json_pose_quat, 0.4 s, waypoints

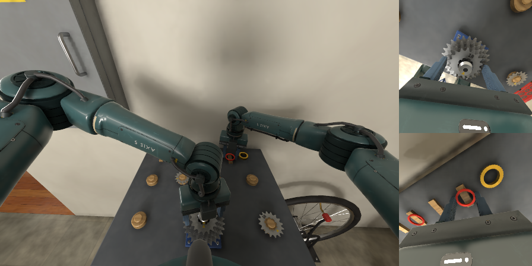R 580 -143 22, 0 0 -100, -29 -96 0, 43. L 295 -12 76, -1 -1 -100, 22 -97 0, 83. Base. Head 0 35. Camera 117 0 480, 81 0 -58, 0 -100 0
{"right": {"position": [0.580, -0.143, 0.022], "rotation": [0.002, -0.989, 0.146, 0.000], "gripper": 0.043}, "left": {"position": [0.295, -0.012, 0.076], "rotation": [0.003, 0.994, 0.113, -0.006], "gripper": 0.083}, "base": [0.000, 0.000, 0.000], "head": [0.000, 0.619]}

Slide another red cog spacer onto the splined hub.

{"right": {"position": [0.550, -0.129, 0.076], "rotation": [0.001, -0.989, 0.146, 0.001], "gripper": 0.029}, "left": {"position": [0.307, 0.034, 0.111], "rotation": [0.003, 0.995, 0.105, -0.004]}, "head": [-0.001, 0.619]}
